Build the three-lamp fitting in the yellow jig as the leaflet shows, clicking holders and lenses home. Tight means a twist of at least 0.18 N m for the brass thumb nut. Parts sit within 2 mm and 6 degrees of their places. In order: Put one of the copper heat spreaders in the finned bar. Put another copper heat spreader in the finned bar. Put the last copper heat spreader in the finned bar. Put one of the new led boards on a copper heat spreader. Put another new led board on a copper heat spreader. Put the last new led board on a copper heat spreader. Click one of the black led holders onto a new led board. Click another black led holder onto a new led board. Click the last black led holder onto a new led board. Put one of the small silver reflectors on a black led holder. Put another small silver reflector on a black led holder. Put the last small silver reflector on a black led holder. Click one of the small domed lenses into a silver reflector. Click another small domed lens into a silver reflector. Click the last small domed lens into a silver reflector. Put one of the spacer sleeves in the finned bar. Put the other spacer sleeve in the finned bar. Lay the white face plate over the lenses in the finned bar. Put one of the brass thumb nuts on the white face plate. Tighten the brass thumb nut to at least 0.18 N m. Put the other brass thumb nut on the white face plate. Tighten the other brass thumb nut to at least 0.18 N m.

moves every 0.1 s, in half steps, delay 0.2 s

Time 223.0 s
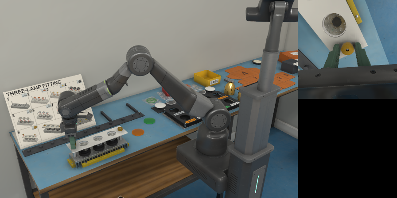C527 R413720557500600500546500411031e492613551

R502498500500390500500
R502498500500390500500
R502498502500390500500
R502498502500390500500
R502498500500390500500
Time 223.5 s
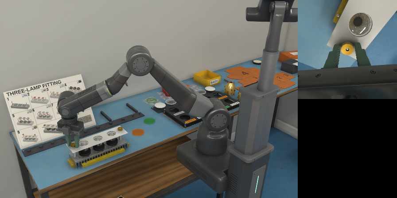C527 R413720557500600500599500485031e492613551

R502498500500390502500
R502498500500390502500
R502498502500388500500
R502500500500388500500
R502500500500390500500
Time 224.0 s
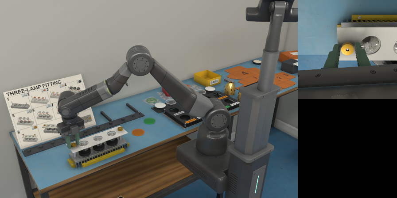C527 R413720557500600500554500584031e492613551

R502498500500416500488
R502498502500460500500
hold
hold
R502496500500500500500
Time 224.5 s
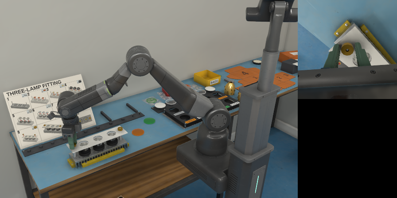C527 R413720557500600500508500600025e492613551

hold
R502498500500526502491
R502498500500574502500
R502498500500608500500
R502498500500618500500
R502498500500618500500
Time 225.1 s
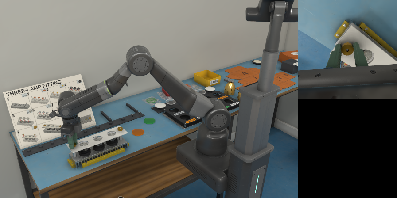C527 R413720557500600500543500590025e492613551

R502498500500618500500
R502498500500620500500
R502498500500620500500
R502498500500620500500
R502498500500618500500
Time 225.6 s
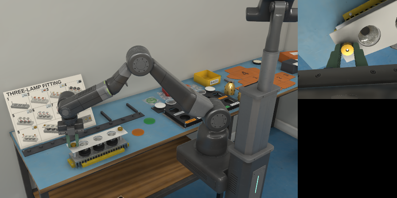C527 R413720557500600500600500500025e492613551

R502498500500618500500
R502498500500620502500
R502498500500620502500
R502498500500618500500
R502498500500618500500
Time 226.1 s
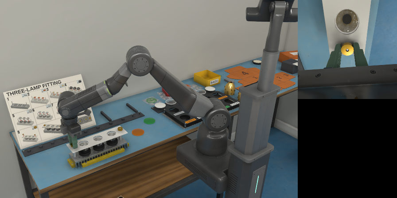C527 R413720557500600500543500410025e492613551

R502498500500620502500
R502498500500620500500
R502498500500618500500
R502498500500618500500
R502498500500620500500
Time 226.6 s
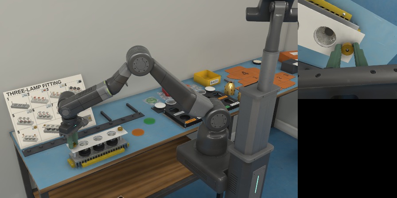C527 R413720557500600500429500429025e492613551

R502498500500620502500
R502498500500618500500
R502498500500618500500
R502498500500620500500
R502498500500620500510
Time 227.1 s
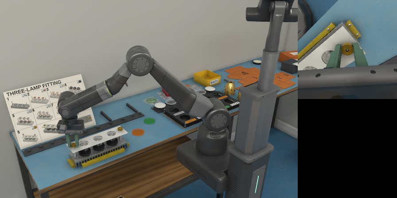C527 R413720557500600500403500522025e492613551

R502498500500618500506
R502498500500592500500
R502498502500544500500
R502498502500512500500
hold
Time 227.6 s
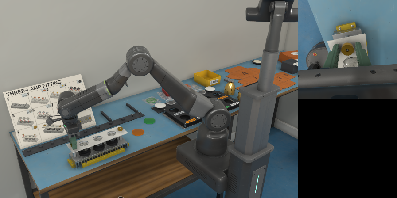C527 R413720557500600500464500593031e492613551

hold
hold
hold
R502498500500450500500
R502498500500400500500
R502498500500382500500
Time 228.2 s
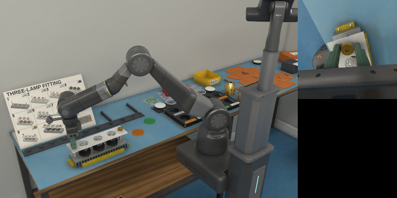C527 R413720557500600500452500588031e492613551

R502498502500380500500
R502498502500380500500
R502498500500382500500
R502498500500382500500
R502498500500382500500
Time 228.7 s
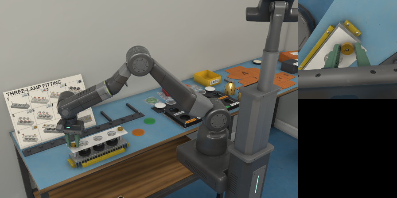C527 R413720557500600500400500495031e492613551

R504498499500380500500
R504498499500380500500
R502498502500382500500
R502498502500382500500
R502498500500382500500
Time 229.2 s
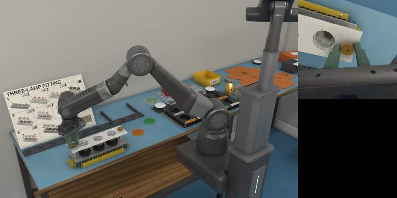C527 R413720557500600500472500404031e492613551

R502498500500380500500
R502500500500380500500
R502500502500382500500
R502498502500382500500
R502498500500380500500
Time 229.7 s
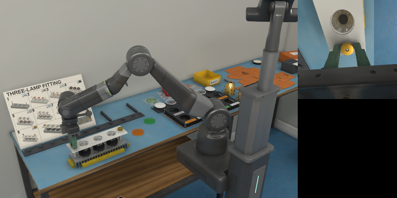C527 R413720557500600500567500426031e492613551

R502498500500380500500
R502498500500382500500
R502498500500382500500
R502498500500382502500
R502498502500380502500
